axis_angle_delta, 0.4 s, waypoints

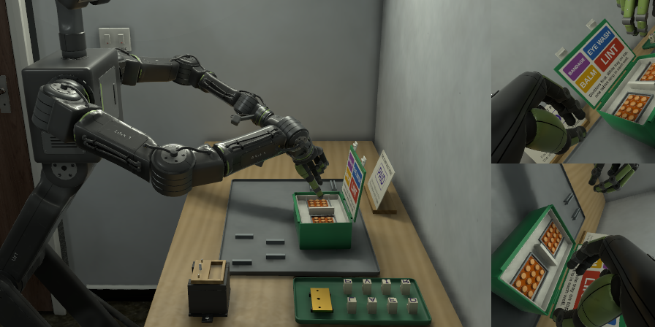R 642 -87 177, 47 2 -88, -4 100 1, 55, tips 15 11 124, 23 81 125, 6 81 125, -10 40 66, -21 39 59. L 600 169 175, 42 -26 -87, -73 47 -50, 6, tips 15 -36 125, 24 -57 125, 6 -57 125, -10 -40 66, -22 -39 59. Base. Camera 517 -1499 778, -4 93 -35, 100 3 -2

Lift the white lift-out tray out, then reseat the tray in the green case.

right position: 0.5 3.8 -1.9; rotation: -0.23 -0.97 0.03 1.9; gripper: 4.6; thumb: 0.0 0.8 0.0; index: 0.0 -0.5 0.0; middle: 0.0 -0.4 0.0; ring: 0.0 0.0 -0.1; little: 0.0 0.1 0.0
left position: 0.0 0.0 0.0; gripper: 0.6; thumb: 0.0 0.0 0.0; index: -0.1 0.0 0.0; middle: 0.0 0.0 0.0; ring: 0.0 0.0 0.0; little: 0.0 0.0 0.0
base: 0.0 0.0 0.0
